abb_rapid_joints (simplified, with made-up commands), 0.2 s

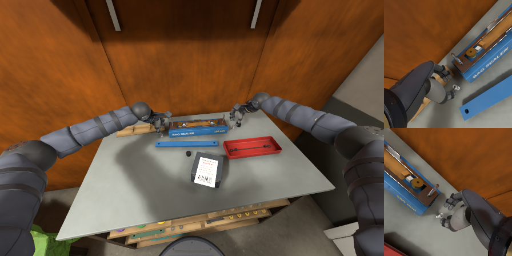R joints 84 40 -93 67 79 -46 16, 712 -255 62, 0 0 -100, 96 27 0, 30, tips 15 24 125, 24 69 125, 6 69 126, -10 40 66, -21 39 60. L joints 74 40 -79 91 49 -65 52, 643 174 64, 0 0 -100, -100 7 0, 30, tips 15 -24 124, 23 -69 125, 6 -69 126, -10 -40 66, -22 -39 60. Torso joints 631. Base. Head 0 43. Camera 133 0 548, 73 0 -68, 0 -100 0
T_ROB_R: MoveAbsJ [83.9,39.9,-93.1,67.0,79.0,-45.7,16.0], v10, fine, tool0;
T_ROB_R: g_MoveTo 29.7;
T_ROB_R: Set_thumb [15.1,24.3,124.6];
T_ROB_R: Set_index [23.9,69.2,125.5];
T_ROB_R: Set_middle [6.3,68.8,125.5];
T_ROB_R: Set_ring [-9.6,40.0,66.4];
T_ROB_R: Set_little [-21.1,38.9,59.9];
T_ROB_L: MoveAbsJ [73.7,40.1,-79.3,91.3,49.2,-65.4,52.3], v10, fine, tool0;
T_ROB_L: g_MoveTo 29.5;
T_ROB_L: Set_thumb [15.3,-24.5,124.0];
T_ROB_L: Set_index [23.4,-68.9,125.1];
T_ROB_L: Set_middle [6.3,-69.1,125.5];
T_ROB_L: Set_ring [-10.0,-40.1,65.8];
T_ROB_L: Set_little [-21.6,-38.8,59.8];
Set_torso [631.3];
Set_base [0.0,0.0,0.0];
Set_head [0.0,43.0];

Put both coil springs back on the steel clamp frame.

T_ROB_R: MoveAbsJ [82.8,39.4,-94.1,66.2,78.7,-43.8,16.3], v30, fine, tool0;
T_ROB_R: Set_thumb [15.0,24.2,124.6];
T_ROB_R: Set_index [24.0,68.9,125.6];
T_ROB_R: Set_ring [-9.6,40.0,66.5];
T_ROB_R: Set_little [-21.4,38.9,59.5];
T_ROB_L: MoveAbsJ [72.2,39.8,-79.7,90.5,47.8,-63.9,52.7], v30, fine, tool0;
T_ROB_L: g_MoveTo 29.7;
T_ROB_L: Set_thumb [15.4,-24.3,124.1];
T_ROB_L: Set_index [23.4,-69.1,125.1];
T_ROB_L: Set_middle [6.4,-69.7,124.8];
T_ROB_L: Set_little [-20.6,-38.8,59.5];
Set_head [0.1,43.0];
